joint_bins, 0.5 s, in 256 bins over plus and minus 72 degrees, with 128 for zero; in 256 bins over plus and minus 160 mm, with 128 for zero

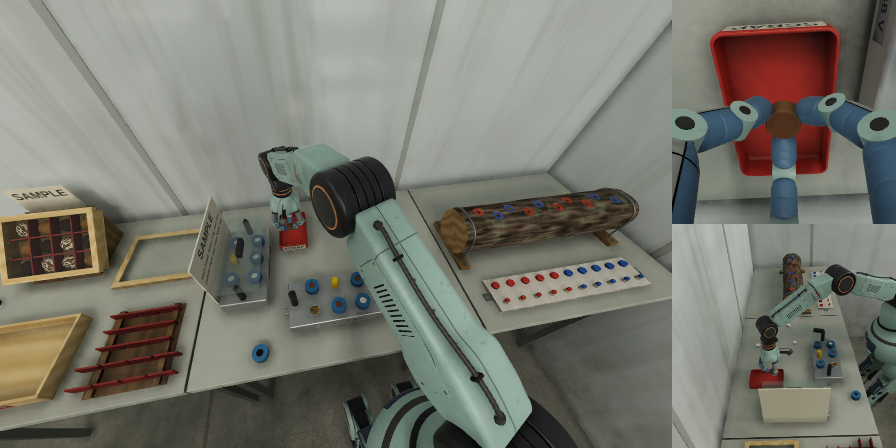R joints -18 52 58 -2 63 -32, 604 209 901, -1 1 -100, 63 78 0, 19, tips 0 -18 146, 15 9 146, -15 9 146. Torso joints 272. Base. Camera 48 190 1519, 63 -17 -75, -25 -97 0

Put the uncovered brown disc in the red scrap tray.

128 130 138 128 116 129 8 128 128 128 128 128 128 128 128 128 128 128 128 128
